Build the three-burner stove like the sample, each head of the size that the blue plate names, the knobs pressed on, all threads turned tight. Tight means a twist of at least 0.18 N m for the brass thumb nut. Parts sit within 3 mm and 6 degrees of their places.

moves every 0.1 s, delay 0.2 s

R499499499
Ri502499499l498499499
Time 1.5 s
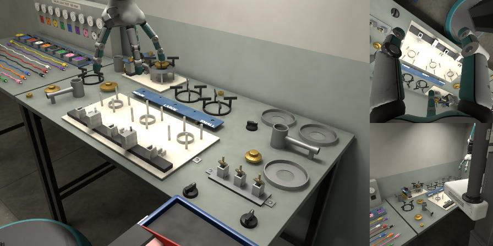C530 R468568459500600500456500590158t500410647i585472647m553573647r447573647l415472647e382449461

Ri510497495l490497495
Ri519494489l481494489
Ri518494489l482494489
Ri516495489l484495489
Ri512496491l488496491
hold
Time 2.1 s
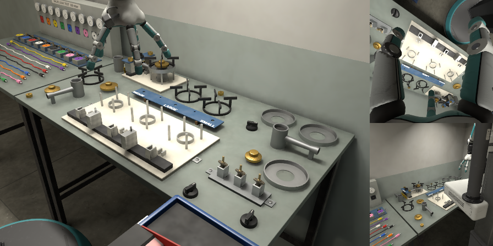C530 R468567459500600500456500590158t500410647i603466637m553573647r447573647l397466637e382449461

hold
R500501500
R508507501500503500500t500504500m498497500r502497500
R517514503500507500500t500507500m496494500r504494500
R530524505500517500500t500510500m494492500r506492500
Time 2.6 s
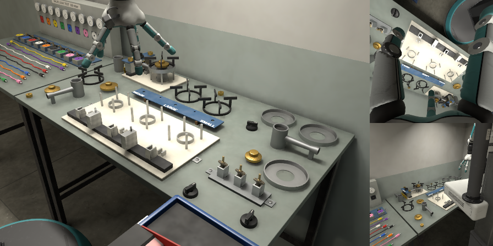C530 R468568459500600500456500590158t500410647i613463629m553573647r447573647l387463629e383449461

R539532507500527500500t500510500m494492500r506492500
R543537508500531499500t500509500m494492500r506492500
R541535508500530499500t500507500m494491500r506491500
R532527506500521499500t500505500m494491500r506491500
R521517504500511499500t500505500m494491500r506491500
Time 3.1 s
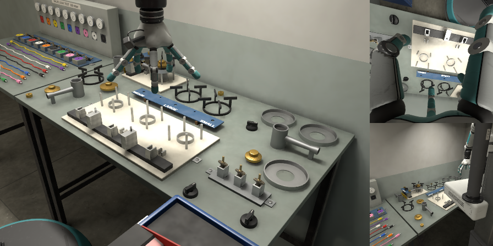C530 R487584463499600500496500600134t500425647i613463629m544561647r456561647l387463629e402459462

R510507501t500506500m493491500r507491500
R502501500t500507500m493491500r507491500
Rt500508500m493491500r507491500
R499499500t500508500m493491500r507491500
Rt500508500m493491500r507491500
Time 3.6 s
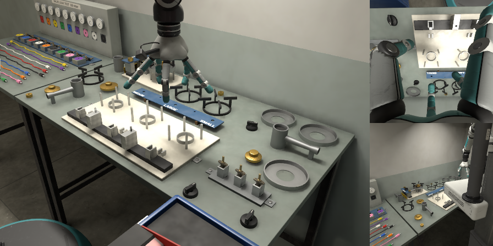C530 R495590464500600500511500599106t500434647i613463629m534547647r466547647l387463629e413468463

Rt500508500m493490500r507491500
Rt500509500m493490500r507490500
R498498499t500510500m493490500r507490500
Rt500510500m493490500r507490500
Rt500511500m493490500r507490500
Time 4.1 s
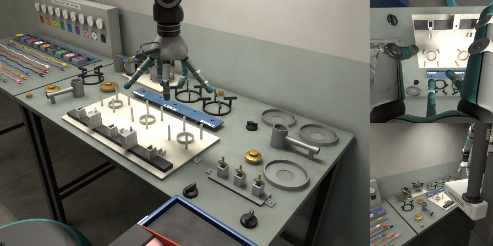C530 R495590464500600500511500599075t500447647i613463629m524534647r476534647l387463629e413468463

Rt500511499m493490499r507490499
Rt500511499m493490499r507490499
Rt500511500m493491500r507491500 B500497500
Rt500511500m497496500r503496500 B501487499
Rt500511500m497496500r503496500 B503473497
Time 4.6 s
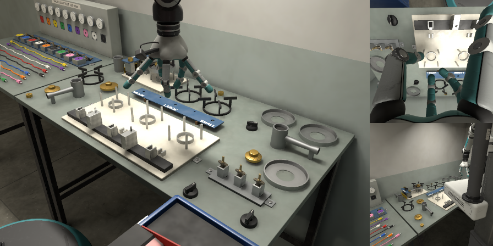C530 R495590464500600500511500599041t500464646i613463629m514520647r486520647l387463629e412468463

Rt500511500 B504460495
Rt500503499m498498499r502497499 B505449494
Rt500507496i498501502m495493496r505493496l502501502 B506442493
Rt500502500i500500499m500499500r500499500l500500499 B506438493
Ri500500499m501501501r499501501l500500499 B506439493
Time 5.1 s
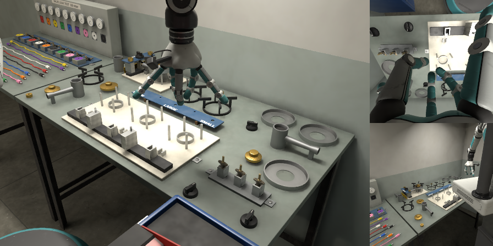C530 R503590449500600500512500599023t500478647i613463629m511515647r489515647l387463629e421468448

Rt500500502 B505442494
Rt500501499i501500499m499499499r501499499l499500499 B505449494
Rt500510495i499500501m495493495r505493495l501500501 B504458495
Rt500502500i501500500m500501500r500501500l499500500 B503470496
Rt500504498i500500501m498497498r502497498l500500501 B501484498
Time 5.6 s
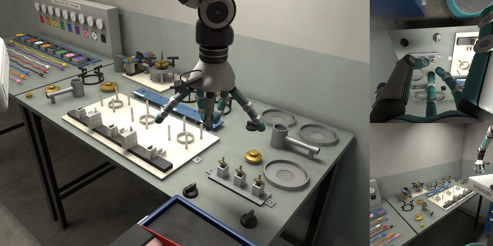C530 R521590415500600500515500599019t500481646i612464629m510513646r490513646l388464629e437468419

Rt500508496i496501504m495494496r505494496l504501504
Rt500498502i499500500m502503502r498503502l501500500
Rt500495504i501500499
hold
hold
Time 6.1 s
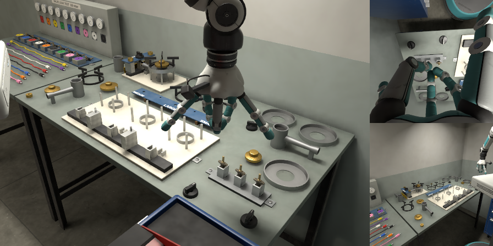C530 R523590410500600500515500599006t500489642i610464632m507508643r493508643l390464632e441467411

Rl499500500
Rl500500501
Rl500500501
hold
hold
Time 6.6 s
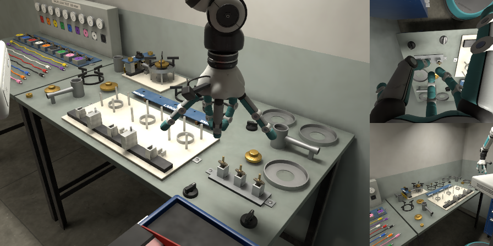C530 R524590409500600500515500599019t500482647i613463629m510514646r490514646l387463629e441468411

R509507501500503500500l499500499
R521516503500509500500
R535527505500520500500
R544535507500530500500
R546541507500533499500
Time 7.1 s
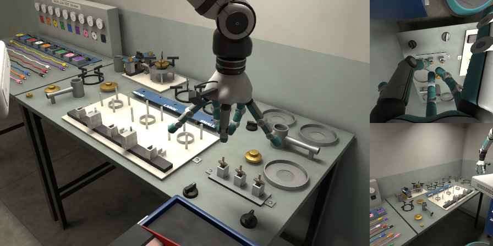C530 R528594410500600500521500598019t500482647i613463629m510514646r490514646l388464630e445472412

R542542506500530499500
R529536504500519499500
R516527503
R506513501
R501504500
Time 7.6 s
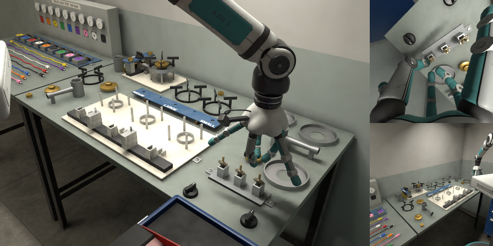C530 R551616413499600500566501575019t500482647i613463629m510514646r490514646l389464631e463499413

R499499500
hold
hold
hold
R500506499
R501514499
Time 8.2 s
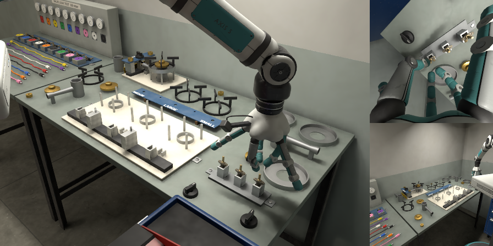C530 R552618414500600500566500575019t500482647i613463629m510514646r490514646l389464631e464502413

R501519499
R501519500
R500516500
R499510500
R499504500
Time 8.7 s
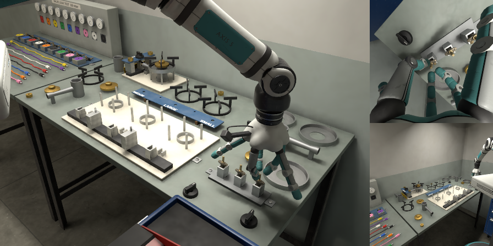C530 R552625413500600500566500575019t500482647i613463629m510514646r490514646l389464631e466508413

hold
hold
Rt500502500m499499500r501499500
Rt500506500m497496500r503496500
hold
Rt500506500m497496500r503496500
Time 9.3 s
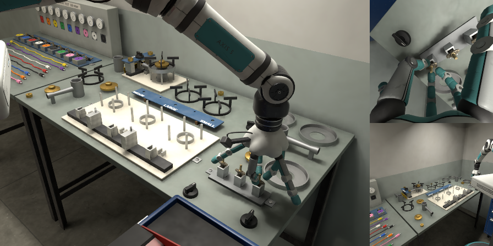C530 R553629413500600500566500575019t500482647i613463629m510514647r490514647l389464631e467510413

Rt500506500m497496500r503496500
Rt500506500m497496500r503496500
Rt500506500m497495500r504495500
Rt500501499m496495501r504495501
Rt500505497i498500501m497496497r503496497l499500499
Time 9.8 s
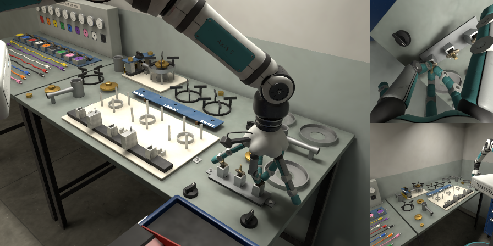C530 R553629413500600500566500575005t500491647i613463629m507509647r493509647l389464631e467510413

Rt500510493i494502505m495493493r505493493l502501502
Rt500514491i494502505m494492491r506492491l505502505
Rt500513492i494502505m494492493r506492493l507502506
Rt500511493i494502505l507502506
Rt500510494i494502505r505491494l506502505
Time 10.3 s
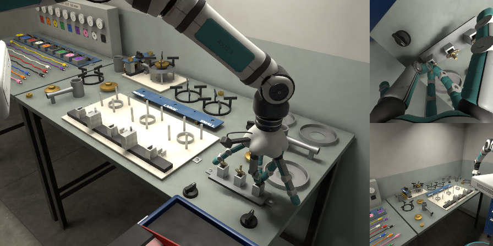C530 R553629413500600500566500575002t500493647i609465632m506508647r495508647l391465633e467510413

Ri494502504
R499497499i494502504l503501502
R499489499i493502504
R498479500i493502504m495491494
R498471500i493502504
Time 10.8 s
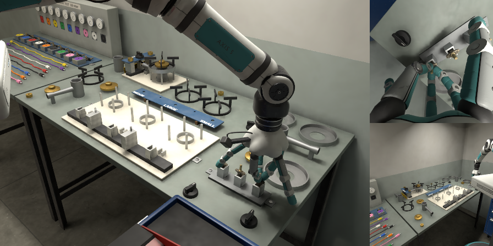C530 R553628413500600500566500576002t500493646i600468639m505508647r495508647l400468640e467510413

R496468501i494502503
R486464506i495502503l498499498
R472462513
R457467520
R447476524
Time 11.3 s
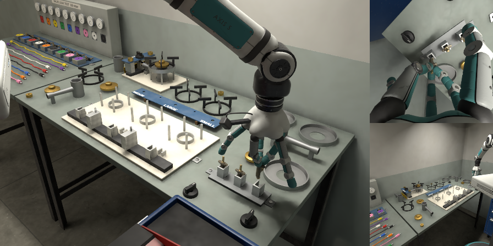C530 R550614414500600500566500575001t500493646i591470644m506508647r494508647l403469642e463498413

R442485526
R440491526500501501500
R440495527
R440497527
R439500526
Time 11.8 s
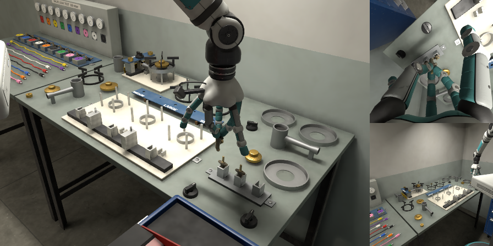C530 R526603426501600500566500575001t500493646i589471645m506508647r494508647l405469643e446473419

R440503526
R443508525
R449513522
R463515515
R477515509
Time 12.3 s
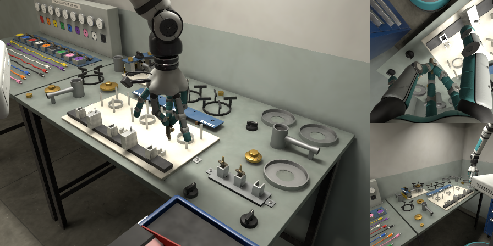C530 R494604440500600499566500575001t500493646i589471645m506508647r494508647l405469643e431461426

R489514504
R495511501
R498505499501500500500
hold
hold
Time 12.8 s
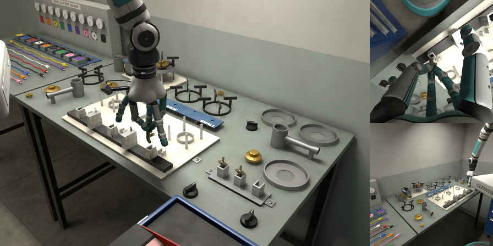C530 R480612447500600499566501575001t500493646i589471645m506508647r494508647l405469643e431462430

R500499499
hold
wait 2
R500499498
hold
hold
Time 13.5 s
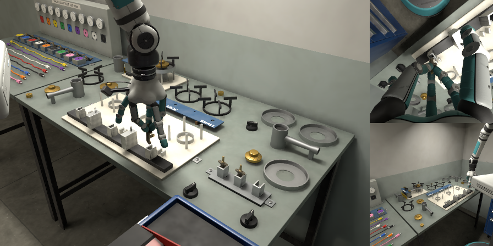C530 R480613447500600500566500575001t500493646i589471645m506508647r494508647l405469643e431462430

hold
R499501499501500499500
R499503499502500497500m495490494r505490494
R499504499503500496500
R500504499503500497500
R499508499
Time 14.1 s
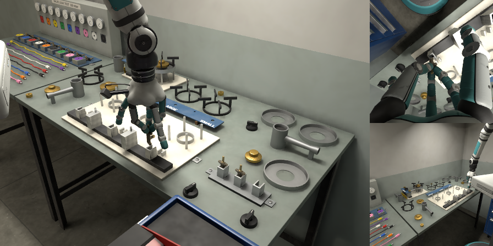C530 R480614447502600502566497575001t500493646i589471645m506508647r494508647l405469643e432462430

R499512500
R499515500
R500515499
R499515499
R499513499
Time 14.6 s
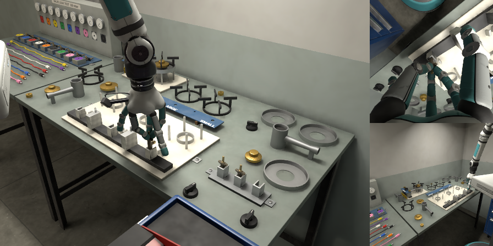C530 R480620447504600504566494575001t500493646i589471645m506508647r494508647l405469643e435465430

R499508499
hold
hold
Rt500507496m496493495r504492495l496499497
Rt500502499m499497499r501497499l499500499
Rt500499500m500501500r500501500l499500500
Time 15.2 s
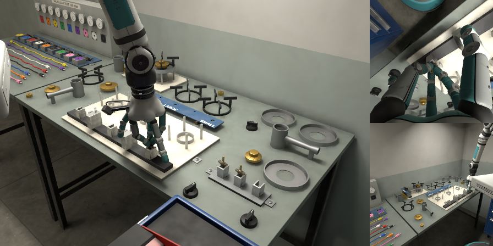C530 R480624447504600504566494575001t500493646i590471645m506508647r494508647l405469643e439468432

hold
Rt500499500m501501500r499501500
hold
Rt500496500i505498498m502502500r498502500l496499498
Rt500492499i508497496m504505499r496505499l492497494
Rt500492499i515495490m504506499r496506499l488496491
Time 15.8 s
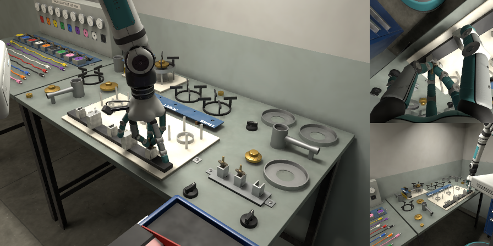C530 R480624447504600504566494575006t500491647i590471645m507509647r493509647l405469643e439468432

Rt500494500i512496492m503504500r497504500l492497494
Ri511497492l487496489
Ri509497492l491497492
Ri507498494
Rl494498495
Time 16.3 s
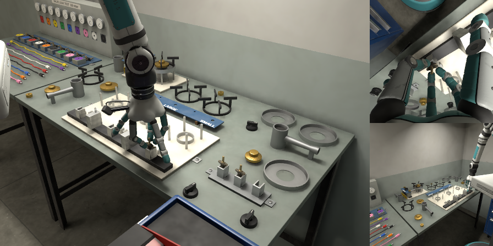C530 R480625447504600504566494575019t500483646i604466636m511514646r490514646l397467638e439468432

hold
Rl495498495
hold
R499498499l497499497
R499490499
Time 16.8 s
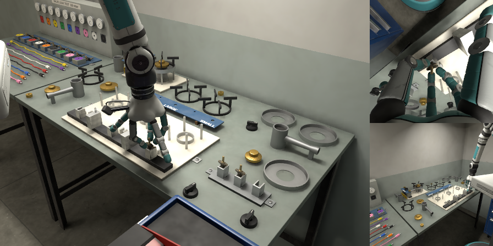C530 R480625447504600504566494575020t500482647i613463629m511515647r489515647l390464632e439468432

R500480499
R503472498
R508470495l497499497
R524472489
R541477483
